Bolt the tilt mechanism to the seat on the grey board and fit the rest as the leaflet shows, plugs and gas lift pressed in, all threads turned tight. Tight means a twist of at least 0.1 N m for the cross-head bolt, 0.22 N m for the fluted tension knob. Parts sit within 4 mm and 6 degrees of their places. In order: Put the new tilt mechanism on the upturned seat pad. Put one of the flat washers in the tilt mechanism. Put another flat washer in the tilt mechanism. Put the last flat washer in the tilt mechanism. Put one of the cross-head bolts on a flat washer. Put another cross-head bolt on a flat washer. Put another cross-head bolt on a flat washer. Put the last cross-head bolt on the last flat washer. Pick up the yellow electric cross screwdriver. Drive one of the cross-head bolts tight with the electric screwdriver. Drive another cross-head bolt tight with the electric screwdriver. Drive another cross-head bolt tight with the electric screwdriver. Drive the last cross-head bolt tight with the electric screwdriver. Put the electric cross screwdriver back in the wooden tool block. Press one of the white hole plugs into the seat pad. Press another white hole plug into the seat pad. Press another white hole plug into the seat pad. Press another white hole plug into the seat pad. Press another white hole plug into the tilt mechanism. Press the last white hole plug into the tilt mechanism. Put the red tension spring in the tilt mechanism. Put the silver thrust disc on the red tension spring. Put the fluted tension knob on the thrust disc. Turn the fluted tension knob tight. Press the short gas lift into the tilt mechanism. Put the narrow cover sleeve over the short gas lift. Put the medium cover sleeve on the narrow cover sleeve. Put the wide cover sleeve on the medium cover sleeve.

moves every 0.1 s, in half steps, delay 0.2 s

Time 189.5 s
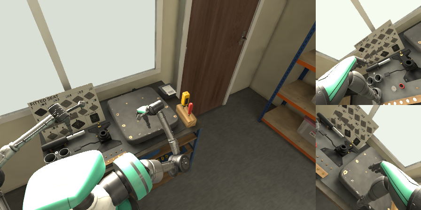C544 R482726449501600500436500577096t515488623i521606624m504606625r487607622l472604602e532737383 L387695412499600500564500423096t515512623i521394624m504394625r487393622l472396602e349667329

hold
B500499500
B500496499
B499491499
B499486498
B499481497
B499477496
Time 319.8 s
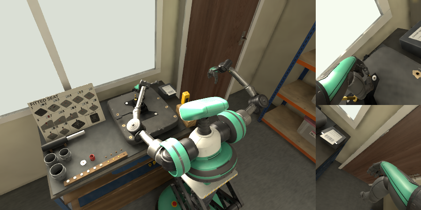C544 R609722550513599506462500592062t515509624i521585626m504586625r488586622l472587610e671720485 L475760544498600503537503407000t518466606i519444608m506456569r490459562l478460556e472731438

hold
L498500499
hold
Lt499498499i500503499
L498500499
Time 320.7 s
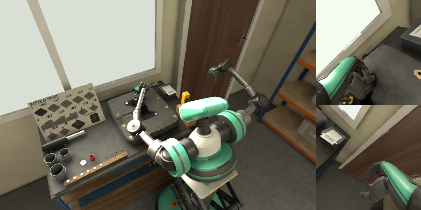C544 R609722550513599506462500592062t515509624i521585626m504586625r488586622l472587610e671720485 L474761545497600504537504407000t517465606i519444608m506456569r490459562l478460556e471732437

L503502499
L503506499
L503508499
L500506500
L500504500
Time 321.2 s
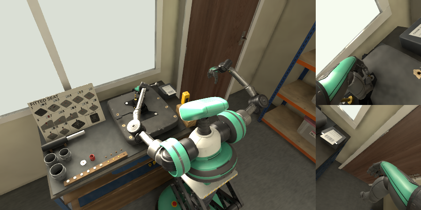C544 R609722550513599506462500592062t515509624i521585626m504586625r488586622l472587610e671720485 L475762544497600504537504407000t517465606i519444608m506456569r490459562l478460556e471733437

L500504500
L501506498
L501506498
L500506500
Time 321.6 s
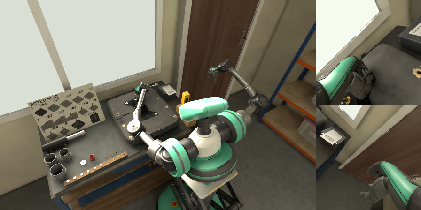C544 R609722550513599506462500592062t515509624i521585626m504586625r488586622l472587610e671720485 L475764545497600504537504407000t517465606i519444608m506456569r490459562l478460556e471733437

L500496500
hold
Lt501499500i501503498
hold
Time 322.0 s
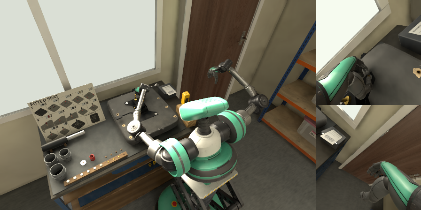C544 R609722550513599506462500592062t515509624i521585626m504586625r488586622l472587610e671720485 L475764545497600503537504407000t517465606i519444608m506456569r490459562l478460556e471733437

hold
L501498498
L501496498
L498490499
L498486499
Lt500498499i500501500
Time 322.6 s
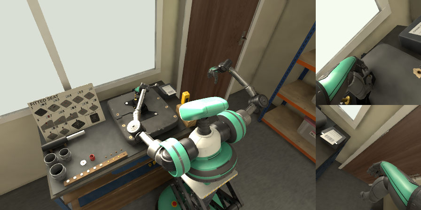C544 R609722550513599506462500592062t515509624i521585626m504586625r488586622l472587610e671720485 L474763545497600504537504407000t518465606i519447607m506456569r490459562l478460556e471733437

hold
Lt500496500i500502501m500500505r500500504l501501504
Lt500496501
Lt500496501
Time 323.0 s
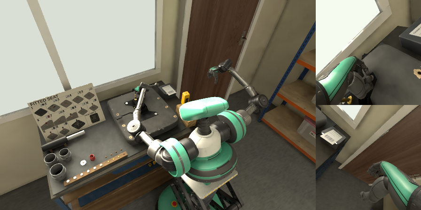C544 R609722550513599506462500592062t515509624i521585626m504586625r488586622l472587610e671720485 L474762545497600504537504407000t518463605i519447607m506457570r490460563l479461556e471733437

L500480496t500496500l500500501
L499452490500502500500t500500499
L491430470500504500500t500502499i500500499
L483424443500506500500t500505500i499495500
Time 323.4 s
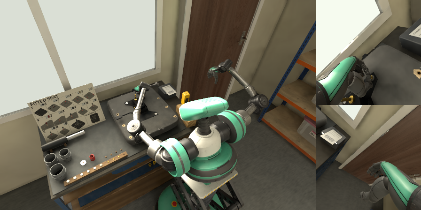C544 R609722550513599506462500592062t515509624i521585626m504586625r488586622l472587610e671720485 L474758544497600504536504407000t517460607i519448608m506456574r490459566l479461559e471731437

L478432419500508500500t500508500i498490500
L475446404500510500500t500508501i498489500
L473460399498512499500t500506501e443500421
L474470394498512499500t500503500e447500414
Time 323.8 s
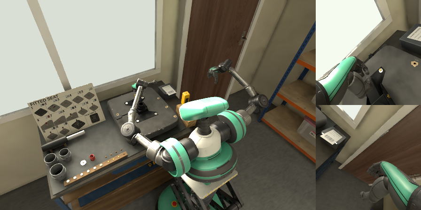C544 R609722550513599506462500592062t515509624i521585626m504586625r488586622l472587610e671720485 L470744528497600505531505405005t517467606i518439608m506456574r490459566l479461560e460729426

L473478392498510499500i500499500e453504408
L473484392498510499500
L471490391498512499500
L471494391498512499500
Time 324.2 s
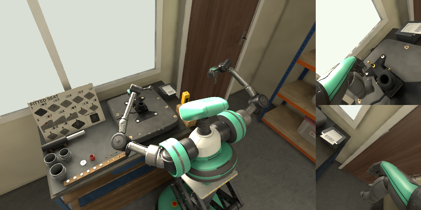C544 R609722550513599506462500592062t515509624i521585626m504586625r488586622l472587610e671720485 L464739505497600505524505403009t517470606i518436608m506456574r490459566l479461560e450730406

L472500389498510499500
L472504389498510499500
L473510392496512498500
L473514392496512498500
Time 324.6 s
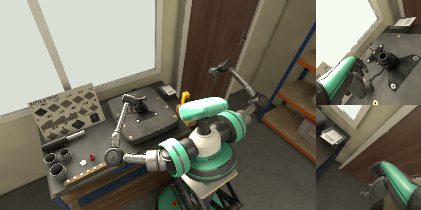C544 R609722550513599506462500592062t515509624i521585626m504586625r488586622l472587610e671720485 L458738482498600505516506401009t517470606i518436608m506456574r490459566l479461560e446731382

L473518392498512499500
L473522392498510499500
L472528393498510499500
L473534396501510498500e576432382
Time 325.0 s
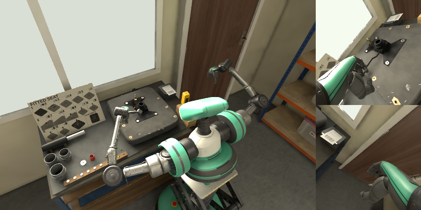C544 R609722550513599506462500592062t515509624i521585626m504586625r488586622l472587610e671720485 L452742459498600504508504400009t517470606i518436608m506456574r490459566l479461560e452723353

L473542399501510498500
L474548401500510500500
L475560409498512499500
L477568417498512499500
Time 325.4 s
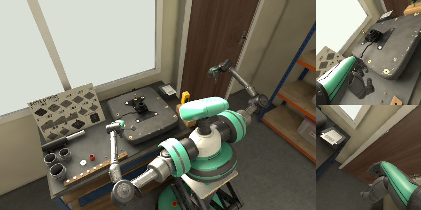C544 R610722550513599506462500592062t515509624i521585626m504586625r488586622l472587610e671719485 L446753434499600505499505400009t517470606i518436608m506456574r490459566l479461560e469710330

L479580429498510499500
L483590443497508501500
L490586460499506502500
L495572479500504500500
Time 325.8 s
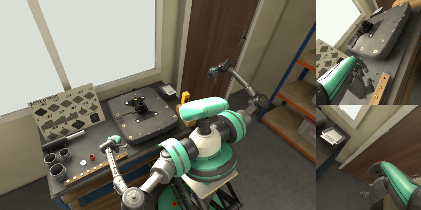C544 R609722550513599506462500592062t515509624i521585626m504586625r488586622l472587610e671720485 L442768422500600505493505400009t517470606i518436608m506456574r490459566l479461560e478709323

L499546493
hold
L500502500
L500498500
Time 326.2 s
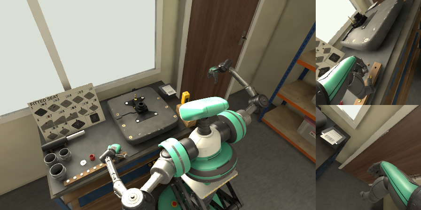C544 R609722550513599506462500592062t515509624i521585626m504586625r488586622l472587610e671720485 L441779419500600505491505400009t517470606i518436608m506456574r490459566l479461560e478710323

hold
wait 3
L502498501
hold
hold
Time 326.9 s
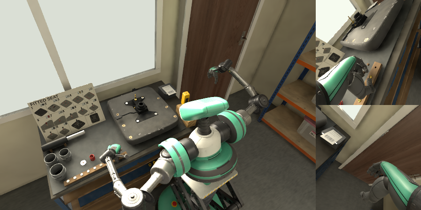C544 R609722550513599506462500592062t515509624i521585626m504586625r488586622l472587610e671719485 L442779419500600505491505400009t517470606i518436608m506456574r490459566l479461560e478710323

hold
L500502500
L500508500
L500512500
L501512498
L501510498
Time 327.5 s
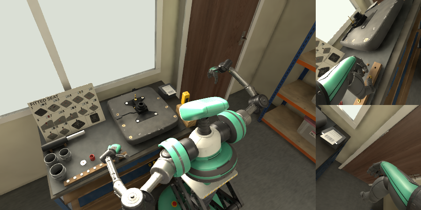C544 R609722550513599506462500592062t515509624i521585626m504586625r488586622l472587610e671719485 L442780419500600505491505400009t517470606i518436608m506456574r490459566l479461560e477710324

L500510500
L498508499
L500500500
hold
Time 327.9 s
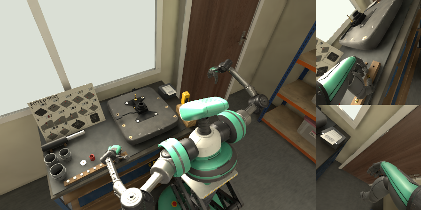C544 R610721550513599506462500592062t515509624i521585626m504586625r488586622l472587610e671719485 L442782419500600505491505400009t517470606i518436608m506456574r490459566l479461560e477710324

hold
Lt500500501
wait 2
Lt500499500i500501500
L500500500t500495500i500505500
hold
Li501505500
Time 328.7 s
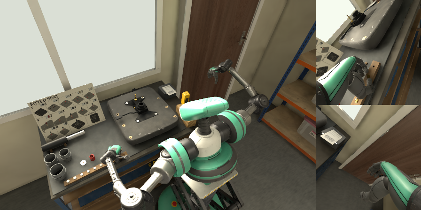C544 R609722550513599506462500592062t515509624i521585626m504586625r488586622l472587610e671720485 L442782419500600505491504400007t517469606i518437608m506456574r490459566l479461560e477710324

Li501505500
Lt500499500i501505500
Lt500499500i500505500
Lt500501499i500501499
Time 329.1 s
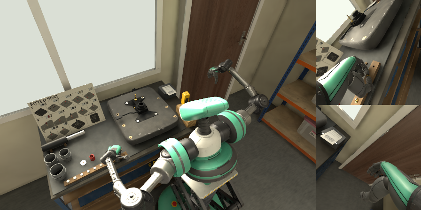C544 R609722550513599506462500592062t515509624i521585626m504586625r488586622l472587610e671719485 L442782419500600505491505400000t517465606i519443608m506456574r490459566l479461560e477710324

Lt500500499m500500498r500500498l500499498
Lt500498499i500502499m500500497r500500497
L500502500m500500497l500500498
Lm500500497r500500498l500500498
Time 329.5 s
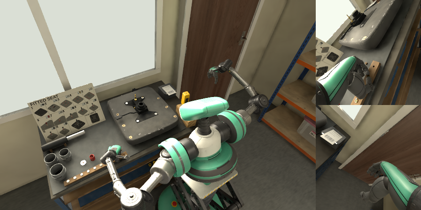C544 R609722550513599506462500592062t515509624i521585626m504586625r488586622l472587610e671720485 L442782419500600505491505400001t517466606i519444607m506456573r490459564l479460558e477710324

hold
hold
Lm500500499r499500499
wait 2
L500490500
L500472500
L500448509
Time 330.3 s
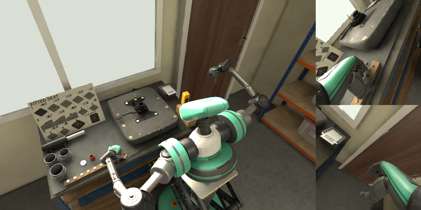C544 R610722550513599506462500592062t515509624i521585626m504586625r488586622l472587610e671720485 L442782419500600505491505400000t517466606i519444608m507456569r490460562l478460556e477710324

L502432522
L501426548
L501430573
L503442591500498500500
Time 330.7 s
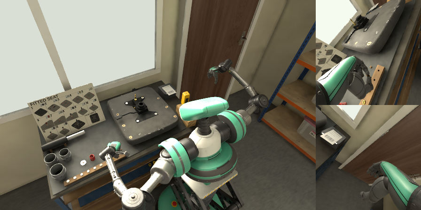C544 R610721550513599506462500592062t515509624i521585626m504586625r488586622l472587610e671719485 L442768424500600505491505400000t517466606i519444608m507456569r490460562l478460556e475710325

L502454599
L502464604
L503470607500498500500
L502476608
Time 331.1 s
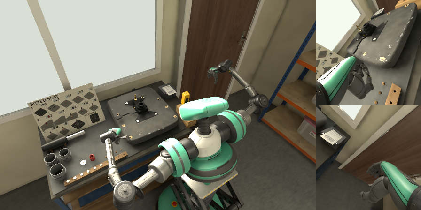C544 R609722550513599506462500592062t515509624i521585626m504586625r488586622l472587610e671719485 L442758442500600504492504400000t517466606i519444608m507456569r490460562l478460556e461715339

L504480609
L504484609502498501500
L504490609e471538614
L503492611501498503500e482524616
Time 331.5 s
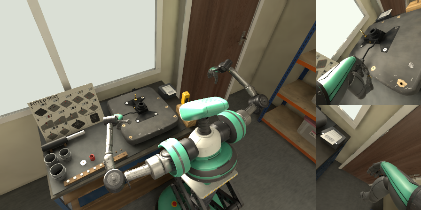C544 R609722550513599506462500592062t515509624i521585626m504586625r488586622l472587610e671720485 L443753469500600504494504400000t517466606i519444608m507456569r490460562l478460556e449728363

L503494611
L504500609
L504504609
L501508610502498501500
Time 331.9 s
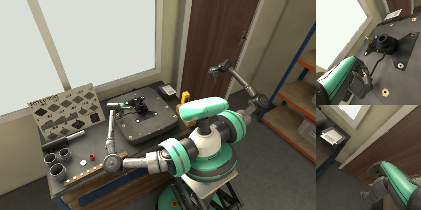C544 R609722550513599506462500592062t515509624i521585626m504586625r488586622l472587610e671720485 L443752493500600503494503400000t517466606i519444608m507456569r490460562l478460556e447733388

L501514610
L502520608503498504500
L502528599
L500536575
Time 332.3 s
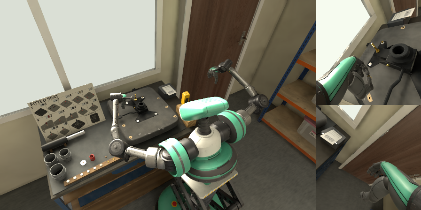C544 R609722550513599506462500592062t515509624i521585626m504586625r488586622l472587610e671720485 L444754514500600503496503400000t517466606i519444608m507456569r490460562l478460556e453733412

L497538546
L496524520
hold
hold
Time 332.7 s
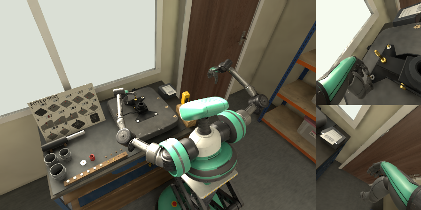C544 R609722550513599506462500592062t515509624i521585626m504586625r488586622l472587610e671720485 L444761528499600504496504400000t517466606i519444608m507456569r490460562l478460556e459733422

hold
hold
L501502498507500499500e491502484
L501504498513500501500
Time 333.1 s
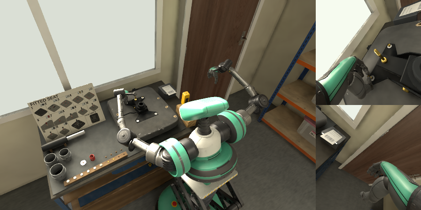C544 R609722550513599506462500592062t515509624i521585626m504586625r488586622l472587610e671720485 L444761528499600504496504400000t517466606i519444608m507456569r490460562l478460556e458733422

L499506497512500500500
L501510498
L500508500
L500506500
